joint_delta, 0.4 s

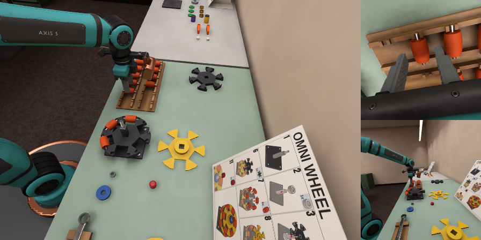R joints -43 -12 123 0 69 47, 392 308 54, 0 0 -100, 7 100 0, 42. Camera 590 -260 581, 3 60 -80, 100 2 5

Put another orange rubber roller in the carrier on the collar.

R500508520500473500500
